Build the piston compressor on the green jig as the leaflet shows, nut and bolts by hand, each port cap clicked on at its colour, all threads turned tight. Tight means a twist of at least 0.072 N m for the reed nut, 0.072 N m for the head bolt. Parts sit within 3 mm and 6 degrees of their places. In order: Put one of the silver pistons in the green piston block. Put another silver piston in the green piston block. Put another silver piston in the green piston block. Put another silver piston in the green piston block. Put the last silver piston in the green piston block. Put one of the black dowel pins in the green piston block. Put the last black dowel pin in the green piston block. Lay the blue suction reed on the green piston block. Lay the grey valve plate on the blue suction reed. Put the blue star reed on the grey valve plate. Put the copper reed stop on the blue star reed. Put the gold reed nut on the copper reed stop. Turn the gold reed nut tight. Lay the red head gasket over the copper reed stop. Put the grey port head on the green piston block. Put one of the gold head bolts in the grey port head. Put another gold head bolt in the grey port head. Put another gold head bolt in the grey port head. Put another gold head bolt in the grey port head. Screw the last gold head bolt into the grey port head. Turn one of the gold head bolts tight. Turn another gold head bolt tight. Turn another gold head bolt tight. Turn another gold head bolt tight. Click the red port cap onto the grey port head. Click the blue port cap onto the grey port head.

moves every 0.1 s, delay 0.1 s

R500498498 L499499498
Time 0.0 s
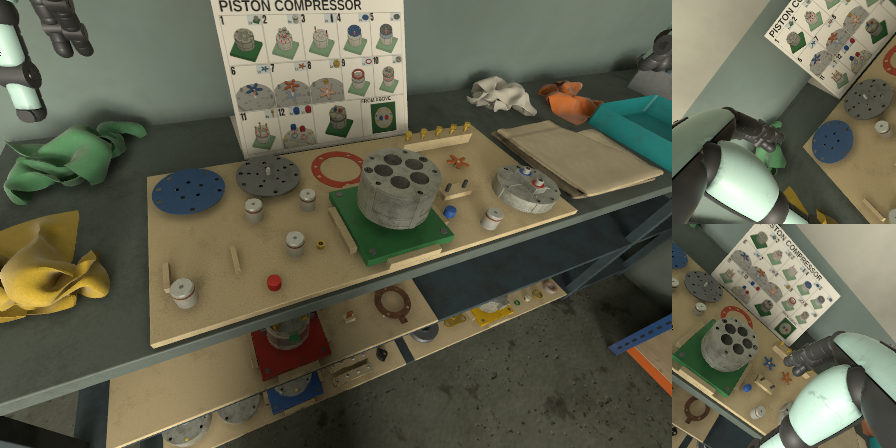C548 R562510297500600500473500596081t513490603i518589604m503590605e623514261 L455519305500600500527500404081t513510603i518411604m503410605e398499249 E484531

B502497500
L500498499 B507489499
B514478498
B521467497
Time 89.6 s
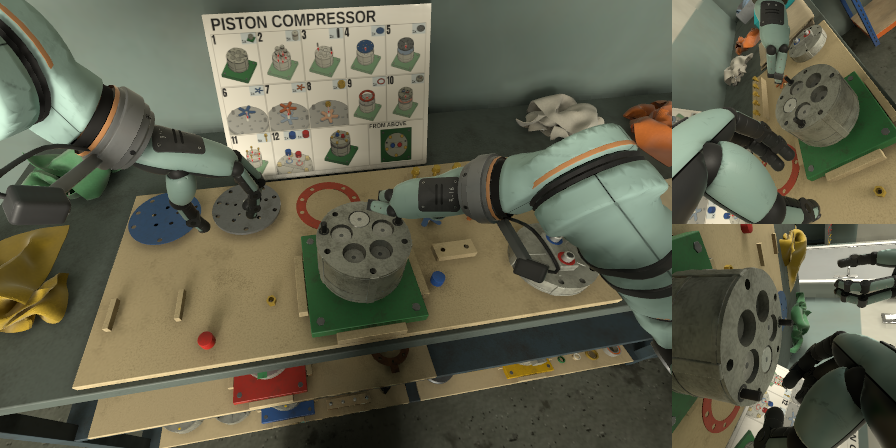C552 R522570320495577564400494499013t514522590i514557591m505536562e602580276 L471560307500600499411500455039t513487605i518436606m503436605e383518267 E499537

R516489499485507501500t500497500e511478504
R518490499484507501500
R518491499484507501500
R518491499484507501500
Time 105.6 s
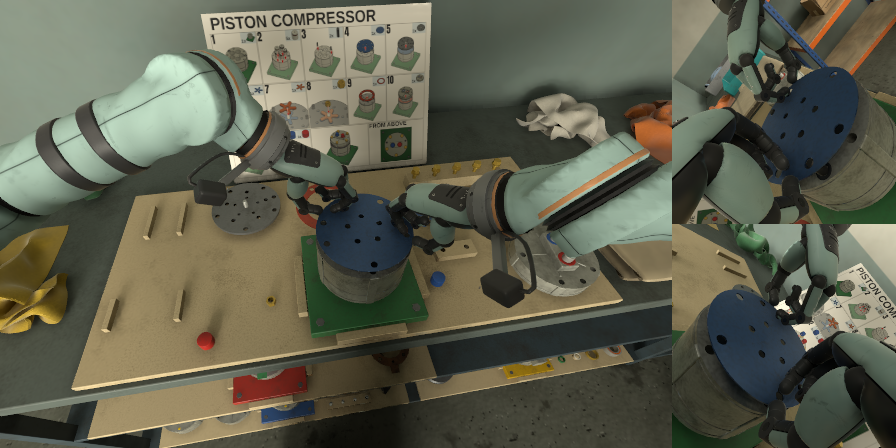C552 R524575310490599511433485572002t515529591i515550592m505536563e614515271 L498574320512599503401512495002t515471591i515450592m505463562e406553291 E499537

Re486472498
Re485472498
Rt503508495e485477499
hold
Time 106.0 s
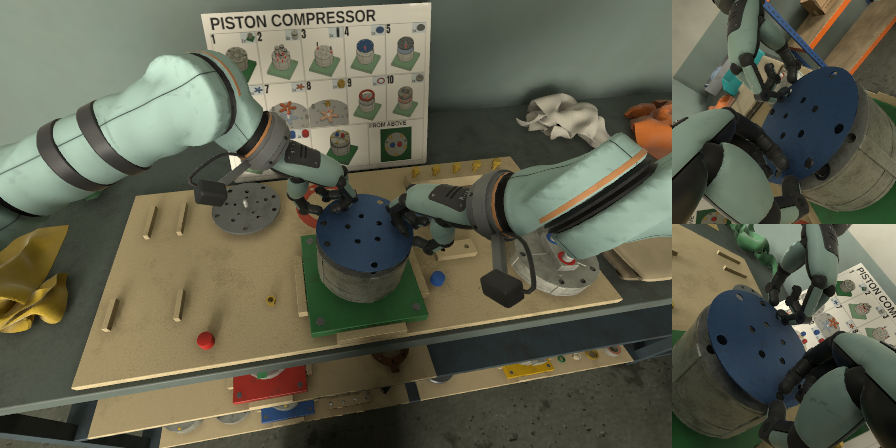C552 R524575310490599511433485572002t514529591i515550592m505536563e609504269 L498574320512599503401512495002t515471591i515450592m505463562e406553291 E499537

Li500500501
hold
hold
hold
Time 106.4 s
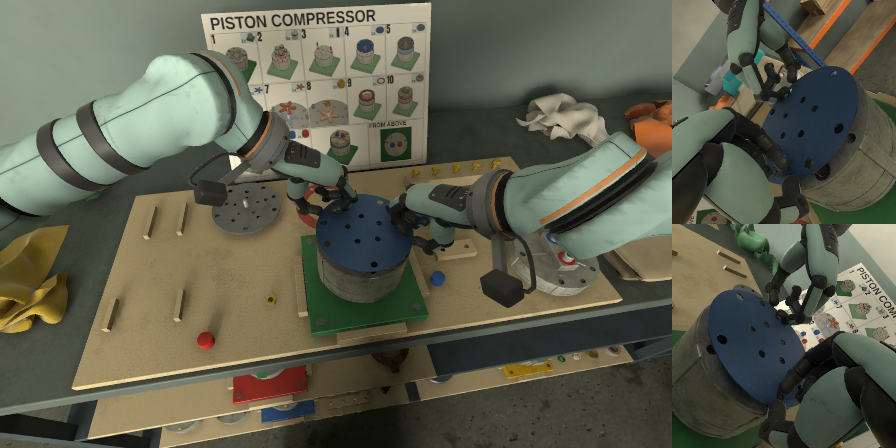C552 R524575310490599511433485572002t515529591i515550592m505536563e607501269 L498574320512599503401512495002t515471591i515450592m505463562e406553291 E499537

R498501499 L501502498t503491494
R498504499 L501505498
R498505499 L501505499
R498504500 L500505499i499500501
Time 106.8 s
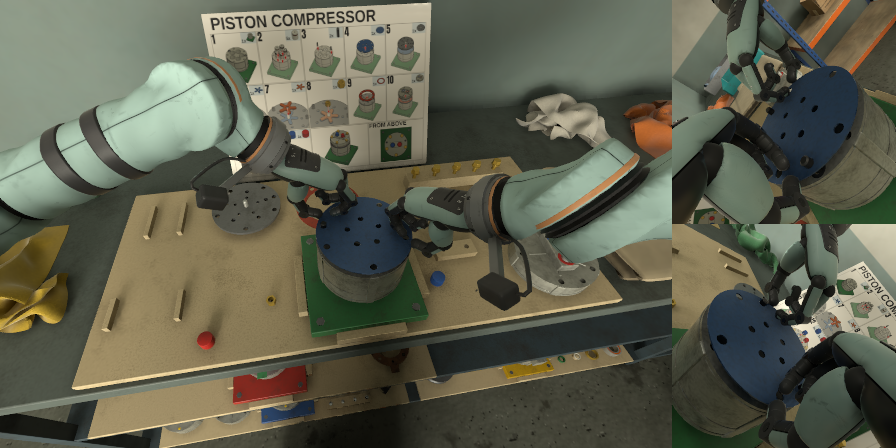C552 R524577310490599511433485572002t515529591i515550592m505536563e607502270 L498576320512599503401512495002t515471591i515450592m505463562e406555291 E499537

R500502499 L499503499
R502499497t502509495 L497500500
R505498496 L494498501
R506496496t501503496i500503500e504497494 L492497503t501495495i499497501
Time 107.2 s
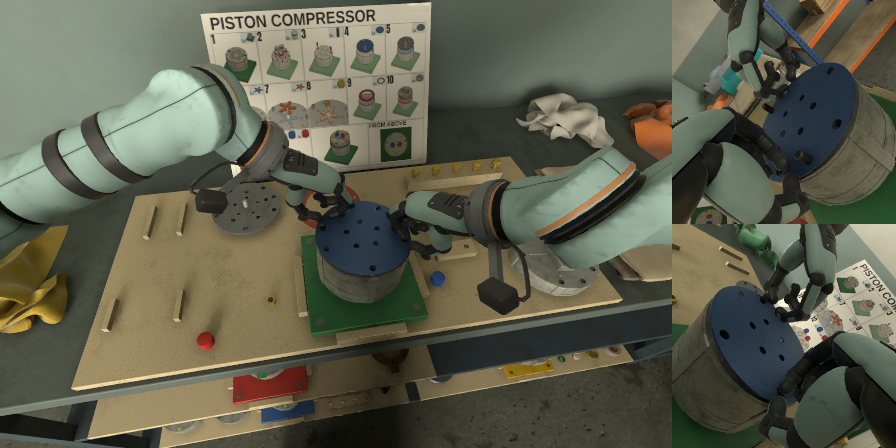C552 R525578309490599512433485572000t516533589i515551592m505536563e608503269 L496577320512599503401512495000t517468590i515450591m505463562e404555290 E499537

R502488499500499500500t500496498i499506500e499491493 L490491504500498500500t499502497i498492502
R495481505500497500500t499494500i499505500e493487496 L486488505501496500500t498505498i498492502
R482483516500493500500t498492502i499503500e479483508 L477498510501492499500t498509503i500496500
R470487526501489501500t498493503e464483520 L466510516500488498500t498508503i500500499
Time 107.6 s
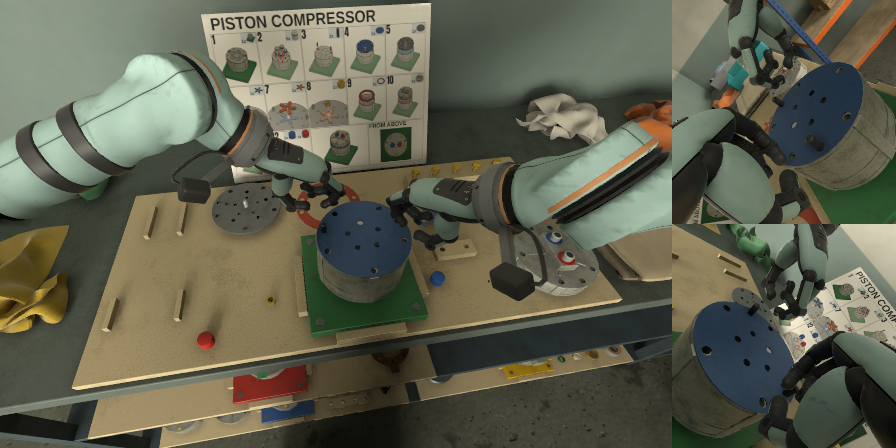C551 R524573312489599511430485570005t516529588i514557592m505536563e608500267 L492574323512599505401512491004t516470587i514443593m505463562e402554289 E499537

R463490530501487501500t499495502i500499500e459486524 L459516518500485497500i500502499
R462492531501486501500e460493525 L458517518501485497500t499503501
R463493531501486501500e472512529 L459517518501485498500
R463495532502486502500e485537536 L460517518500485498500
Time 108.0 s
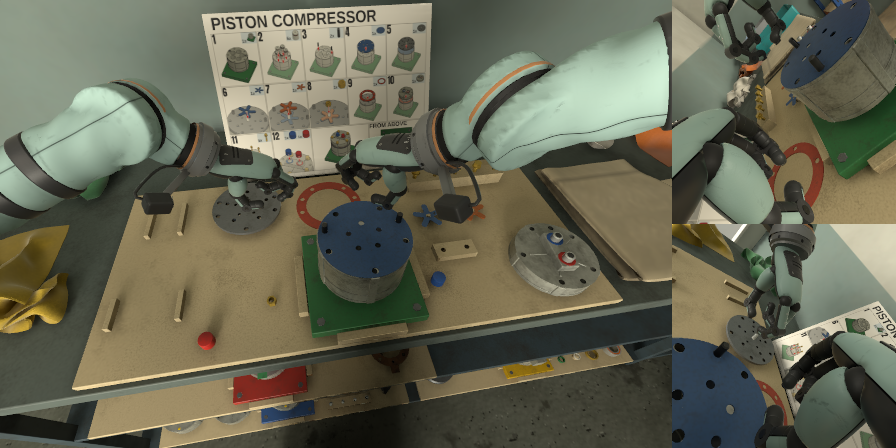C552 R508569325487599509417484554010t515524590i514556592m505536563e592493276 L475582331515599508406517469010t515476590i514444592m505463562e391557280 E499537

R464500532501486503500e487550538 L461517518500485498500
R465505531500485503500 L461517518501485498500
R466513529501485503500 L461517517501485498500
R468521527501485503500 L464515516501486498500
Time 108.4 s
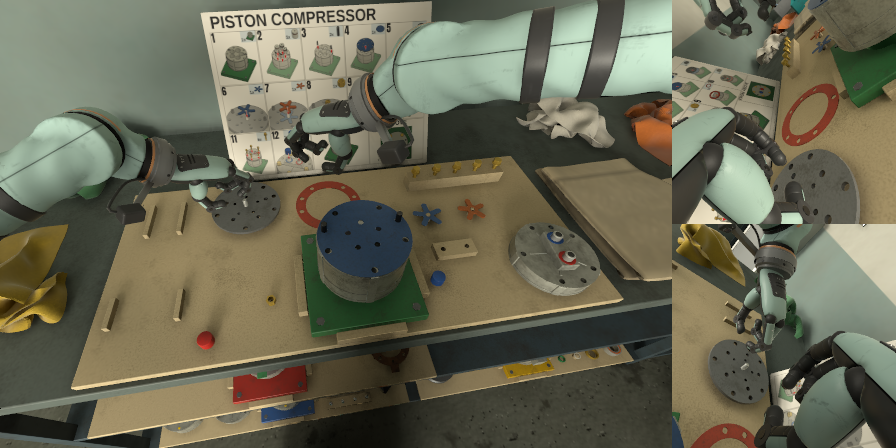C552 R490571341482598506407481532010t515524590i514556592m505536563e581517295 L454591341517598512418521446011t515477590i514444592m505464562e382561268 E499537

R472528525501485502500 L471512512501489498500
R476534522501486502500 L480507508501492499500
R478536519501487502500 L490503504500495500500
R479535518501488502500e448550501
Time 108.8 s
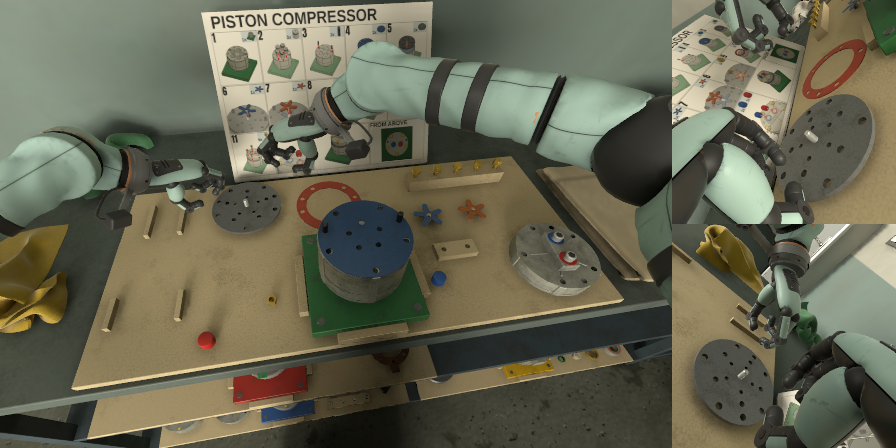C552 R479583350479598502403479513010t515524590i514556592m505536563e569535301 L445595345518597515426523437011t515477590i514444592m505464562e380562264 E499537

R484529514501490502500e448541496
R490522508500493501500e454526493
R496513503
R500504499501499500500
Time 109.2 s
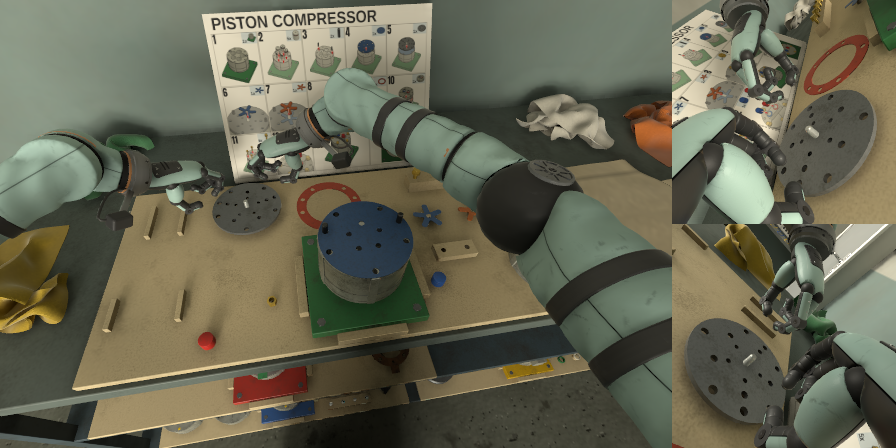C552 R472595356477597499403477499010t515524590i514556592m505536563e548551300 L445596346517597515427523436011t515477590i514444592m505464562e380562264 E499537

hold
hold
hold
hold
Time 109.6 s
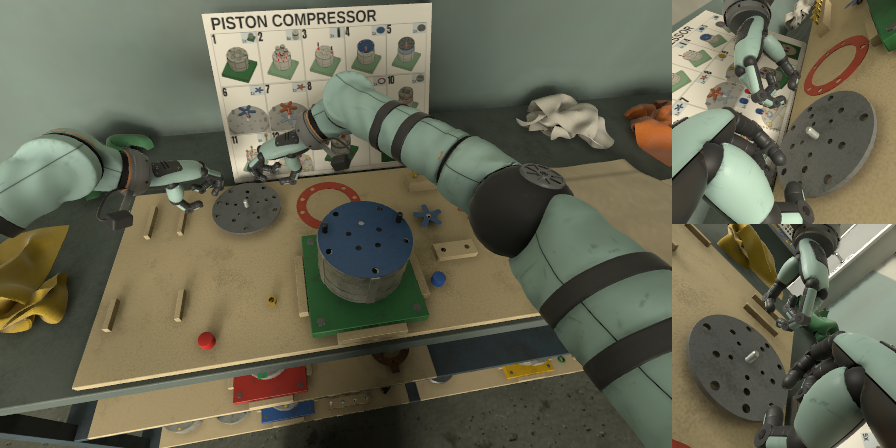C552 R472596357477597499403477499010t515524590i514556592m505536563e546552300 L445596346517597515427523436011t515477590i514444592m505464562e380562264 E499537

R502499497
R502499496 L501498500
hold
hold
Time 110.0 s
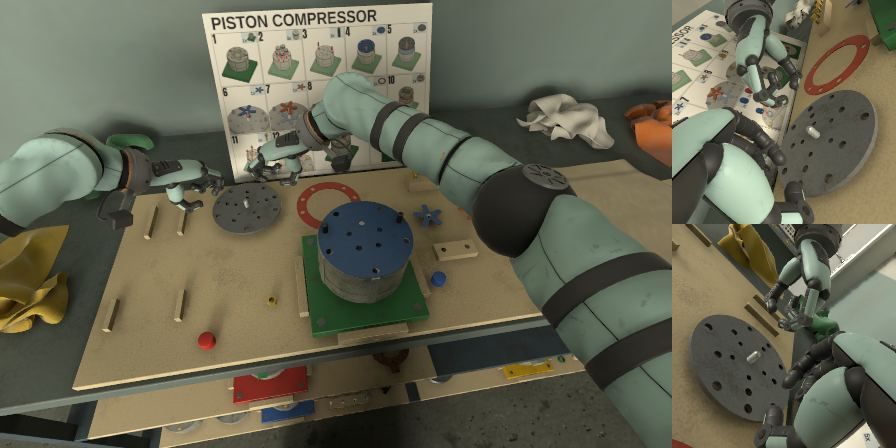C552 R472596356477597499403477499010t515524590i514556592m505536563e547552300 L445596346517597515427523436011t515477590i514444592m505464562e380562264 E499537

hold
hold
hold
Re495492500
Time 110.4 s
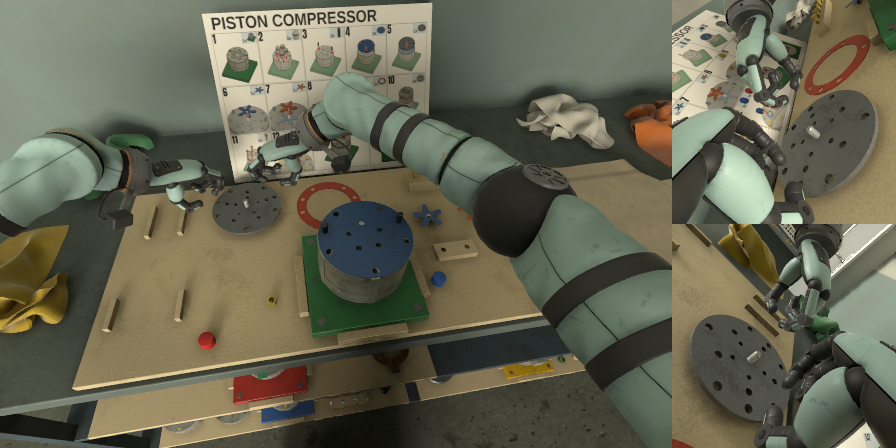C552 R472596356477597499403477499010t515524590i514556592m505536563e547552300 L445596346517597515427523436011t515477590i514444592m505464562e380562264 E499537

hold
Re495492500
hold
hold
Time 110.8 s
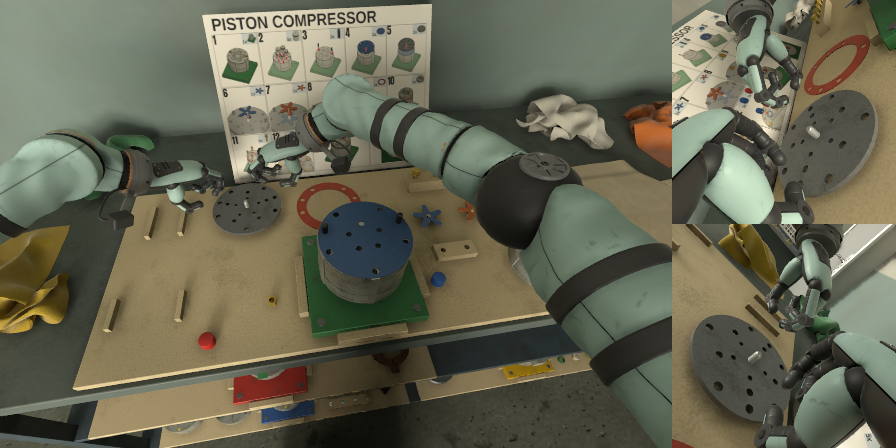C552 R472596357477597499403477499010t515524590i514556592m505536563e547549301 L445596346517597515427523436011t515477590i514444592m505464562e380562264 E499537

hold
R501508498 L502508500
R501517497 L503518501
R501517497e491517496 L502518500
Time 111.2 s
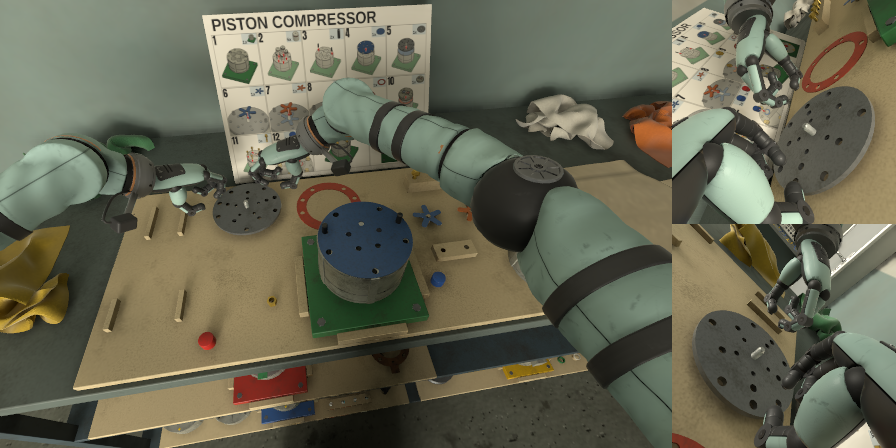C551 R472600356477597499403477499010t515524590i514556592m505536563e546551300 L445600347517597514427523436011t515477590i514444592m505464562e381565265 E499537

R501513498e491516496 L502514499
R499506496e491510497 L504507500
R497500495e493505498 L506500501
R496498495e493503498 L507499500
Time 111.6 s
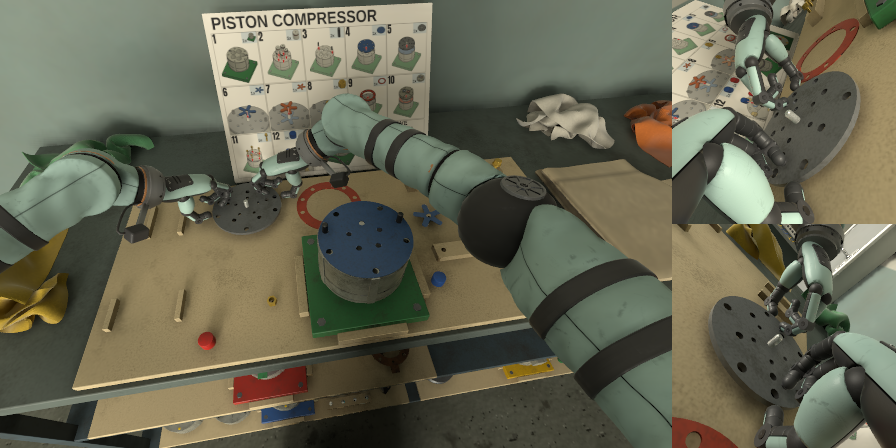C552 R471604356477597499403477499010t515524590i514556592m505536563e544555299 L446604347517597515427523436010t515477590i515445591m505464562e382567265 E499537

R497499496e494503498 L506499500i500499501
Re494502498 L504499500
R499498496
R499496496 L503497500
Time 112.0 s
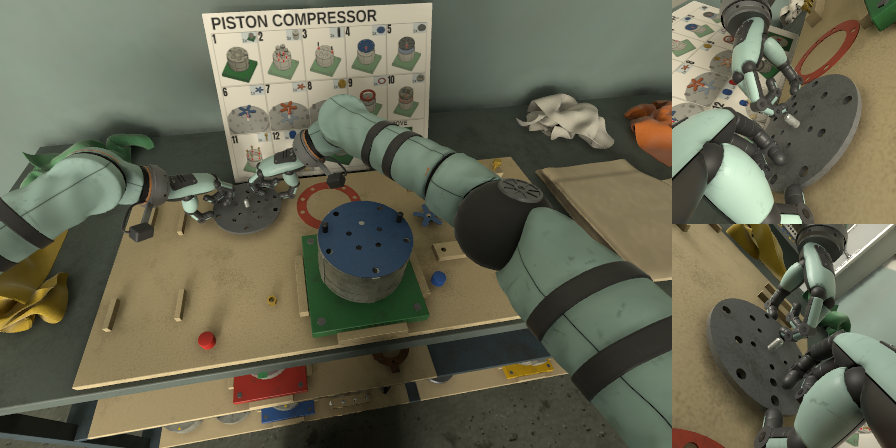C552 R470604356477597499403477499012t514522591i514556592m505536563e543556299 L447604347517597515427523436011t514478591i515445591m505464562e383567266 E499537

R499494497t501501499 L503495500
R499491497 L502492499
R499489496t501502498 L502489498t501498499
R500491496t501503498
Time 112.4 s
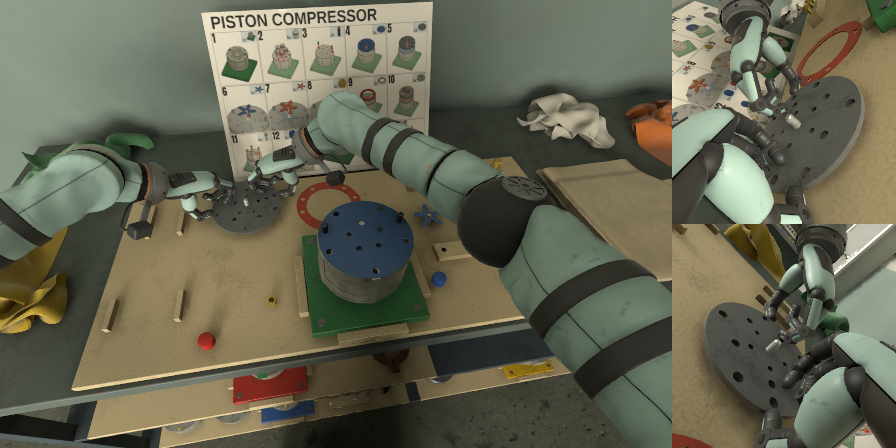C552 R470602355477597499403477499013t514521591i514556592m505536563e544555299 L447602347517597514426522436013t514479592i515444592m505464562e382566265 E499537

L503494499t502497498
Rt501504498 Lt502496498
Rt502504498
hold
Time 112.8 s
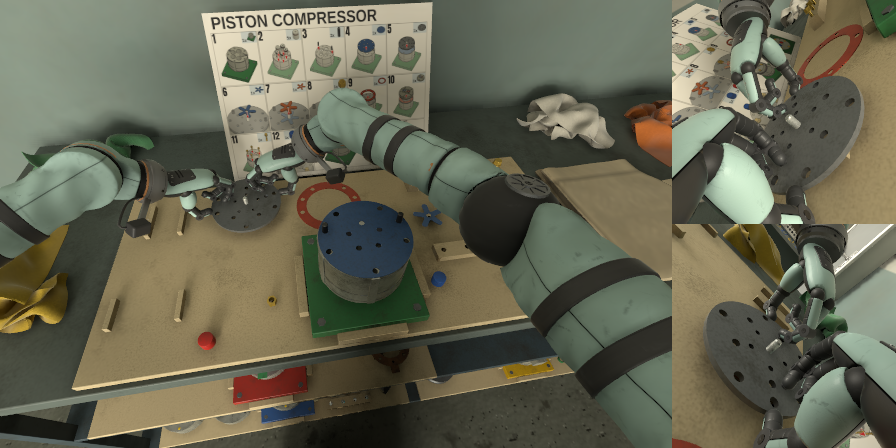C552 R470602355477597499403477499013t514521591i514556592m505536563e544555299 L447602347517597515426522436013t514479591i515444592m505464562e382566265 E499537

R501494496t502505498 L503495499t502495497
R503486494t502505497 L505487497
R507477492t502506497 L509477494t502494497
R514470487e529492505 L516470489i500500499
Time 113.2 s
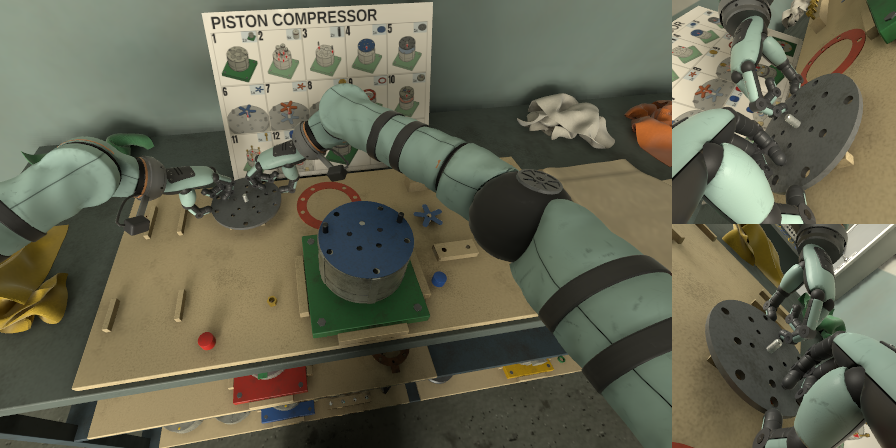C552 R471598355477597499403477499012t514521591i514556592m505536563e547554300 L448599346517597515426523436013t514479591i515444592m505464562e382565265 E499537

R520466483500500500500 L522467485t501493497
R523465481t501506498 L526465483
R523465480 L526464482
R522466480 L525465482t501496498i500501500
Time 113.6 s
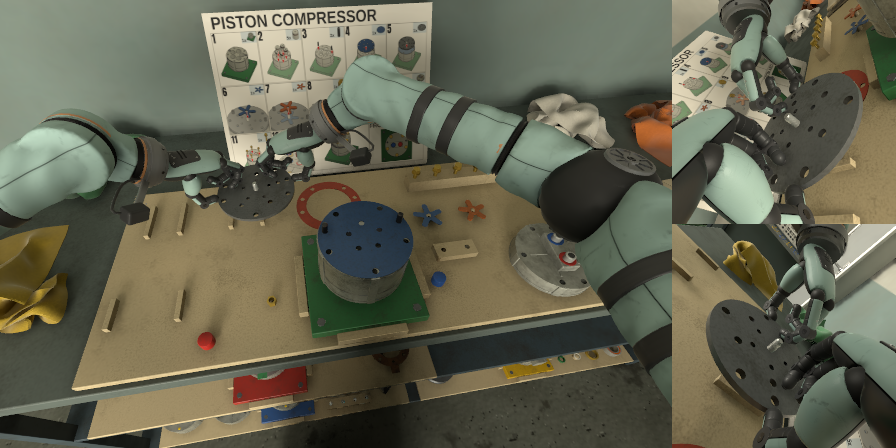C552 R481583348477597500403477499012t514522591i514556592m505536563e568547301 L458584339517597515427522436012t514478591i515444591m505464562e381557268 E499537

R524468480t502507497 L527467482t501495498i500504499m500500498
R526472479 L529471480t501492497i501506498m500500497
R529475477 L532475478
R531481475499500500500t502507497i500499500e534487488 L535480477t501499500i499497502m500500502
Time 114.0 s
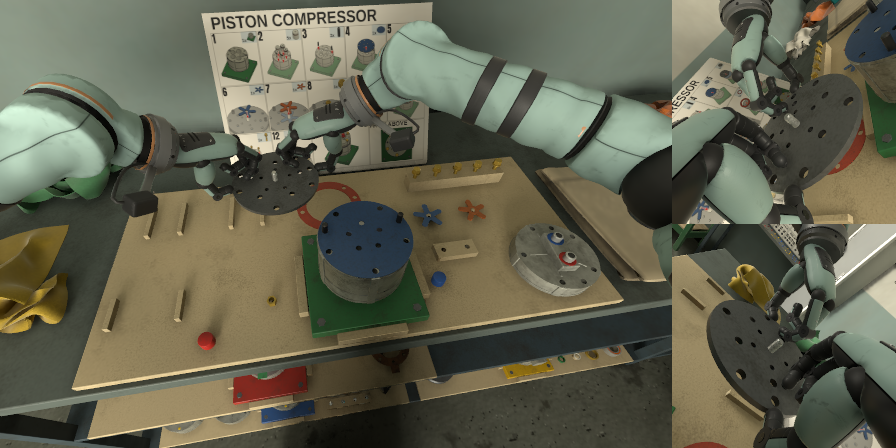C552 R491573340477597500403477499012t514522590i514556592m505536563e579542299 L468573332517597515427523436010t513478590i515448590m505464560e383552271 E499537

R533487474 L536486476500501500500t502499500i499495502m500500502
R533492473t502508497 L536491475
R534496473 L537495474m500500501
R534497473 L537496474t502497498
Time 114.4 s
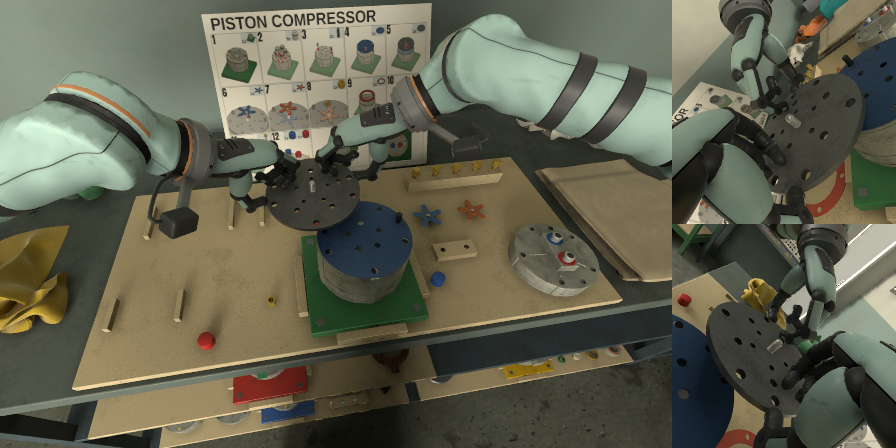C552 R506569330477597501403477499011t514522590i514556592m505536563e596538292 L483570322517597515426522437013t513479592i514444591m505464561e388549278 E499537

R532497474 L535497475
R526498478 L529497479t502496497
R519498483 L522497484
R510498490499500499500t502508497 L512497491t503495497
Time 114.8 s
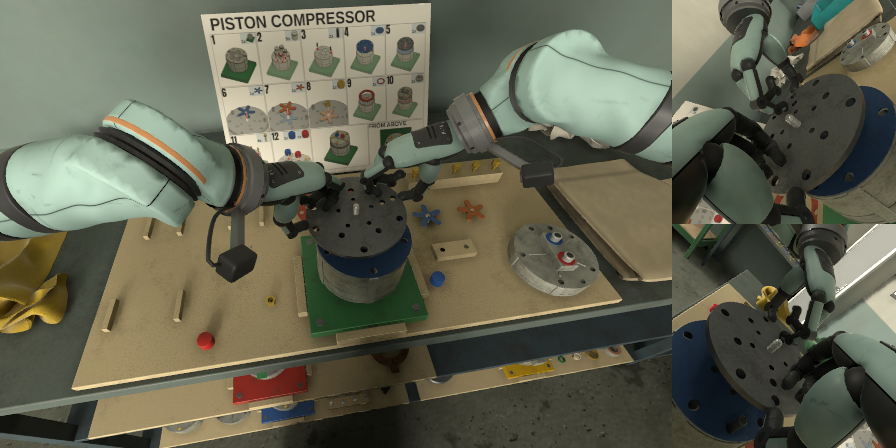C552 R519569321477597500403477499011t514523590i514556592m505536563e609537282 L496569313517597515426522437013t514479592i514444591m505464562e398549287 E499537

L504497496t503494497
L501497498
hold
Lt502493497
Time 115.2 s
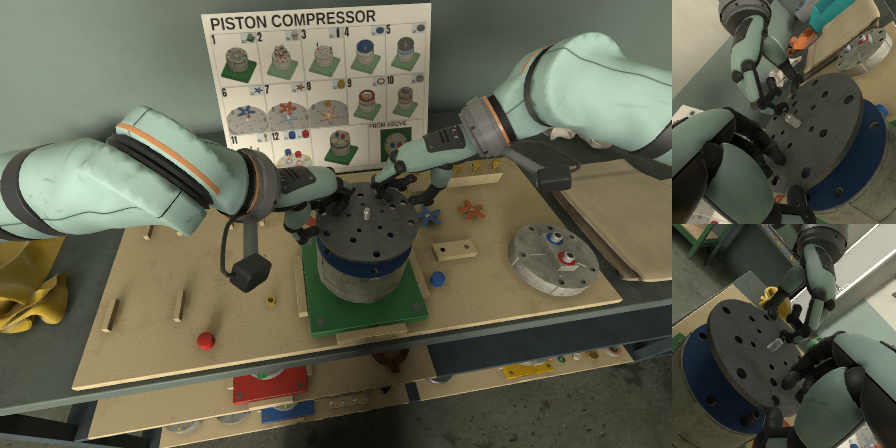C552 R521569319478597500403478499011t514523590i514555592m505536563e612537279 L498569311517597515426523437013t515479591i514444591m505464562e401549288 E499537

R498499497i500500499 L501498498
R498504498499499501500 L501503499500499501500t501492496
R498509499499498502500 L501507499499497502500
R498507499500498502500i500500501 L502505499
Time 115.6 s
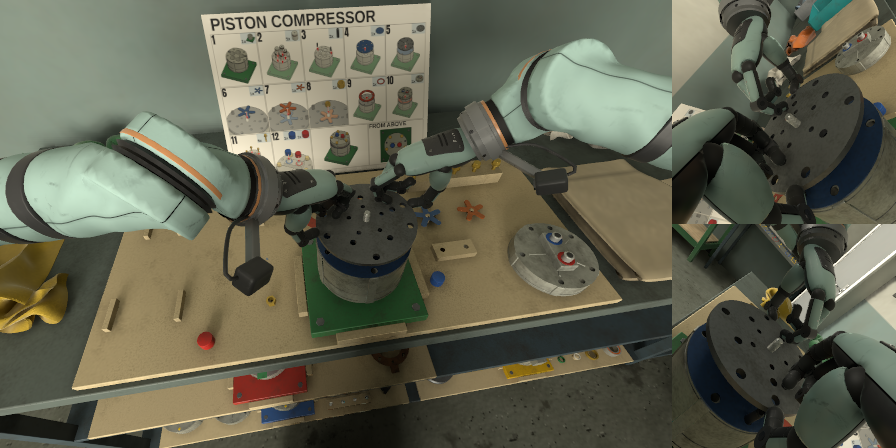C552 R521571320476597499403476498011t514523590i515555591m505536563e612538280 L498571311516598514426522436013t514479591i514444591m505464562e401549289 E499537

R498503498 L502502499t502492496
R497502497 L501502499
R497503497t503508497e497499503 L500503498t502491496
Li500501501
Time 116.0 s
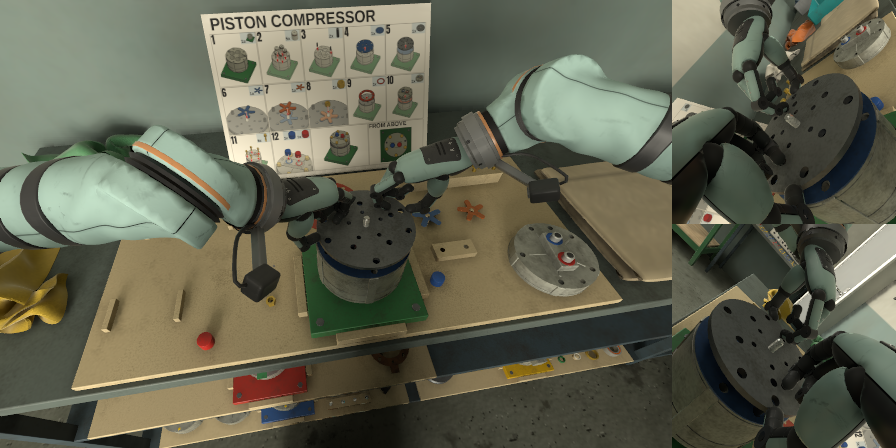C552 R521574320475597499403475497011t514523590i515555592m505536563e612540280 L498574311515598514427521435012t514478590i514444591m505464562e401551289 E499537

L501499500
Rt502508497
Ri500501500
hold
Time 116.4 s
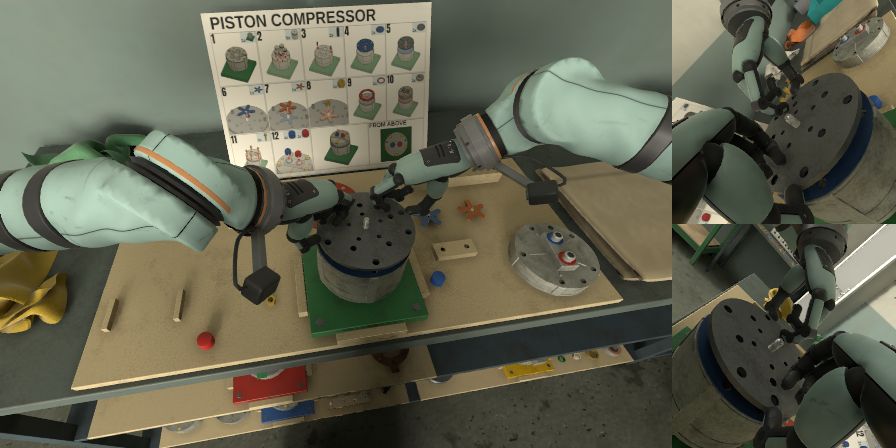C552 R521574320475597499403475497011t515523591i515556592m505536563e612540280 L498574311515598514427521435012t514478591i514444592m505464562e401551288 E499537

Lt503491497
L501498499
R497500497 L501500499
R497503497i500499500 L500503499
